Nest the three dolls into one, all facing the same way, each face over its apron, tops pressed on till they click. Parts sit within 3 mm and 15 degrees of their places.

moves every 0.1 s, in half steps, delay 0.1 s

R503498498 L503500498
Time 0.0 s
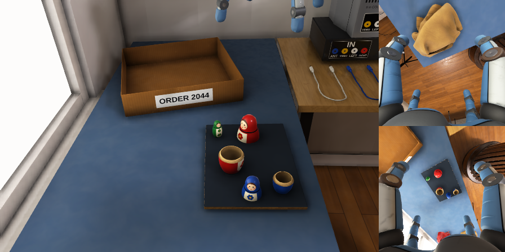C536 R539554425500600500525500403195t500390679i609500679m500609679r391500679e613507494 L531580193500600500475500597195t500610679i610500679m500390679r390500679e569528288

R500500497500504500500t500506500i494500500m500494500r506500500e494494499
R494506499500512500500t500512500i489500500m500489500r511500500e496486501
R487514500500524500500t500511500i489500500m500489500r511500500e493474501 L503498500
R480524501500538500500t500509500i489500500m500489500r511500500e485478497
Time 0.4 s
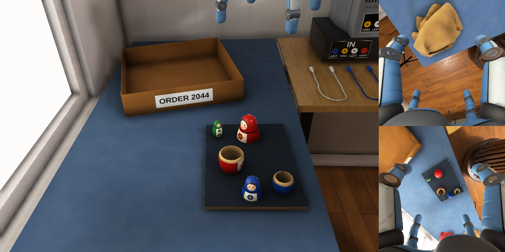C536 R538555425500600500518500402182t500399679i601500679m500601679r399500679e613505495 L532580193500600500475500597195t500610679i610500679m500390679r390500679e569528287

R471534502501552502500t500506500i489500500m500489500r511500500
R463544504501564502500t500505500i489500500m500489500r511500500
R461552503498572501500t500505500i489500500m500489500r511500500
R461554503498576501500t500507500i489500500m500489500r511500500e472538484
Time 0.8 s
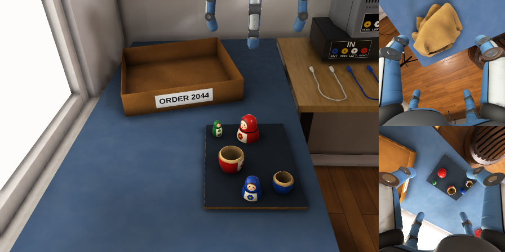C536 R529566426501600500467500406159t500408679i587500679m500587679r413500679e608508493 L531580193500600500475500597195t500610679i610500679m500390679r390500679e569528288

R463556502501578502500t500508500i489500500m500489500r511500500e472534484
R466556502501578502500t500508500i489500500m500489500r511500500e473538483
R470558501501578502500t500508500i489500500m500489500r511500500e479546483
R470560501501578502500t500509500i489500500m500489500r511500500e481548482
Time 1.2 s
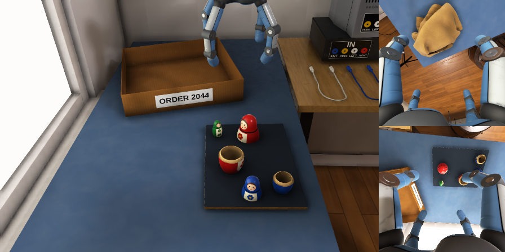C536 R521578427501600500423501436139t500417679i575500679m500575679r425500679e604514490 L532580193500600500475500597195t500610679i610500679m500390679r390500679e569528288

R473560501501578502500t500509500i488500500m500488500r512500500e482550481
R476562502501578502500t500509500i488500500m500488500r512500500e488552482
R478564502501578502500t500509500i488500500m500488500r512500500e487556477
R482562499501578502500t500511500i487500500m500487500r513500500e493556478
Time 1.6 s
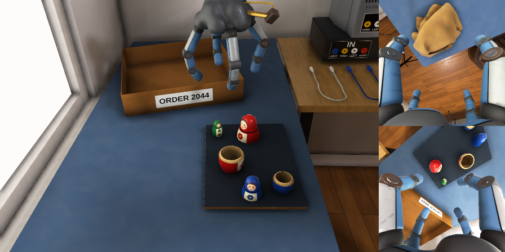C536 R515592427501600500400501492114t500428679i562500679m500562679r438500679e601525486 L531580193500600500475500597195t500610679i610500679m500390679r390500679e569528288

R486560498500578503500t500512500i487500500m500487500r513500500e497556477
R490558500500578503500t500512500i487500500m500487500r513500500e498556476
R494552499501576502500t500513500i487500500m500487500r513500500
R496544498501572502500t500513500i487500500m500487500r513500500
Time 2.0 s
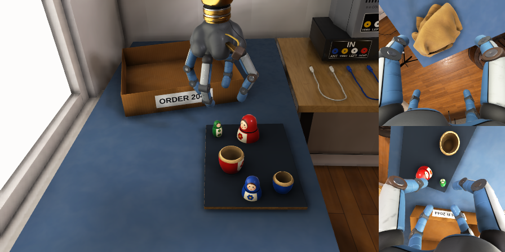C536 R511606428501600500414501551085t500442679i547500679m500547679r453500679e601537482 L532580193500600500475500597195t500610679i610500679m500390679r390500679e569528288

R499534498501562502500t500513499i487500499m500487499r513500499
R502526499501550502500t500513499i486500499m500486499r514500499e502532483
R502518499501536502500t500513500i487500500m500487500r513500500e500518490
R502512499500522500500t500512500i495500500m500495500r505500500
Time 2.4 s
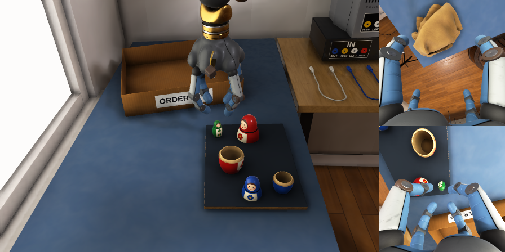C536 R510615427500600500447500585049t500461679i529500679m500529679r471500679e603548477 L532580193500600500475500597195t500610679i610500679m500390679r390500679e569528288

R503504500500510500500t500512500i495500500m500495500r505500500
Rt500504500i497500499m500497499r503500499
R503498498501500502500t500506497i485500494m500485494r515500494
Rt500502500i499500500m500499500r501500500
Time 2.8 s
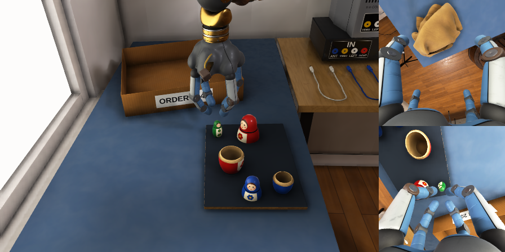C536 R510616428500600500451500587032t500471678i523500678m500523678r477500678e603549476 L532580193500600500475500597195t500610679i610500679m500390679r390500679e569528288

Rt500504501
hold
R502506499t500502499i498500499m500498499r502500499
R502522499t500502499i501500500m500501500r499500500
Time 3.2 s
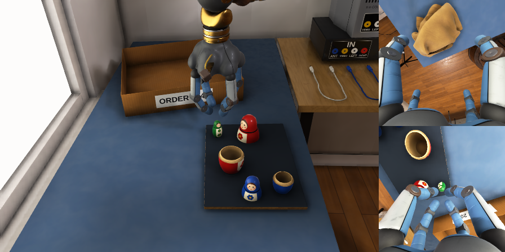C536 R510616428500600500451500587029t500475679i523500679m500523679r477500679e603550476 L532580193500600500475500597195t500610679i610500679m500390679r390500679e569528288

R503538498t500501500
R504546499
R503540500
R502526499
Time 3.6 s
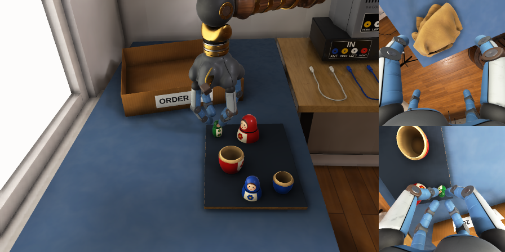C536 R510626428500600500451500587029t500475679i524500678m500524678r476500678e604554474 L531580193500600500475500597195t500610679i610500679m500390679r390500679e569528288

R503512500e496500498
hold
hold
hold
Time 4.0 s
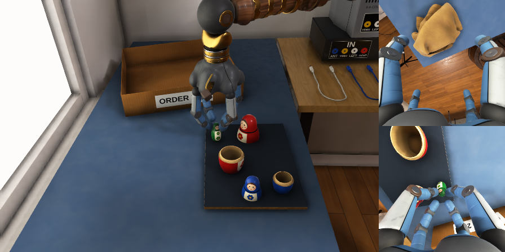C536 R511628428500600500451500587029t500475679i524500679m500524678r476500678e604554474 L532580193500600500475500597195t500610679i610500679m500390679r390500679e569528288

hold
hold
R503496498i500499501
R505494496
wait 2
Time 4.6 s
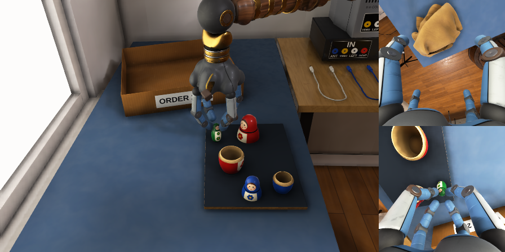C536 R511627427500600500451500587029t500475679i525500679m500524678r476500678e605554474 L532580193500600500475500597195t500610679i610500679m500390679r390500679e569528288

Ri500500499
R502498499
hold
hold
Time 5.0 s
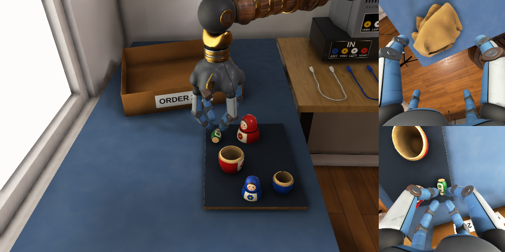C536 R511627427500600500451500587029t500475679i524500679m500524678r476500678e605554474 L532580193500600500475500597195t500610679i610500679m500390679r390500679e569528288

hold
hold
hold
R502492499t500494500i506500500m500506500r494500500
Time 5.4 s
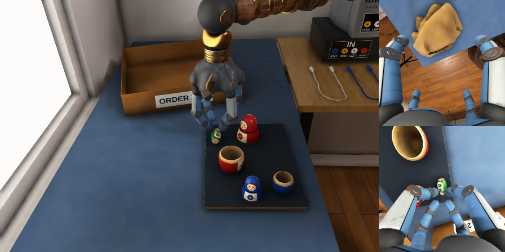C536 R511627427500600500451500587029t500475679i525500679m500524678r476500678e605554474 L532580193500600500475500597195t500610679i610500679m500390679r390500679e569528288

R502480499t500493500i507500500m500508500r492500500
R503454498500504500500
R503436495503512500500
R500454484511534504500e479494493
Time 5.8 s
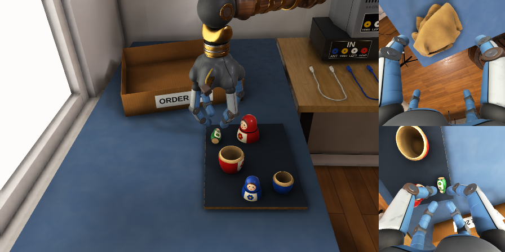C536 R511620427500600501453499588043t500469679i531500679m500531678r469500678e604552475 L531580193500600500475500597195t500610679i610500679m500390679r390500679e569528288

R497484477518556506500e470510478
R496498475519564505500e461518467
R496498475517560502500e452504469
R497498480516548500500e449482482
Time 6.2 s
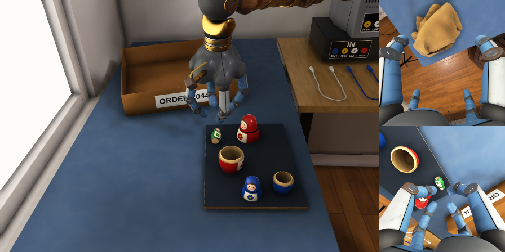C536 R510617424499599512487488598044t500468679i532500679m500532678r468500678e599554471 L532580193500600500475500597195t500610679i610500679m500390679r390500679e569528288

R499498486513536500500e458484485
R501498492507522499500
R502498496503510500500
hold
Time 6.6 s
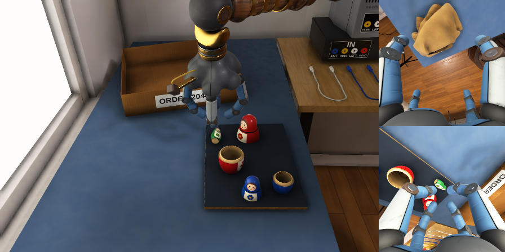C536 R509617421503598520516479597044t500468679i532500679m500532678r468500678e591552468 L531580193500600500475500597195t500610679i610500679m500390679r390500679e569528288

hold
Rt500510500
Rt500513499
Rt500522490
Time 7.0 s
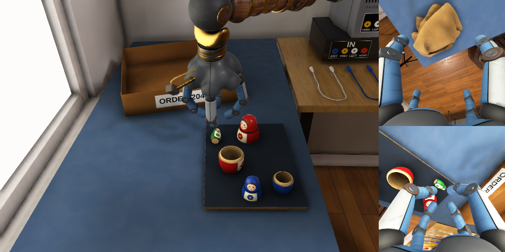C536 R509617421503598521517479596039t500473679i532500679m500532678r468500678e591552468 L532580193500600500475500597195t500610679i610500679m500390679r390500679e569528288

Rt500529480
Rt500527479
Rt500521482
Rt500517485
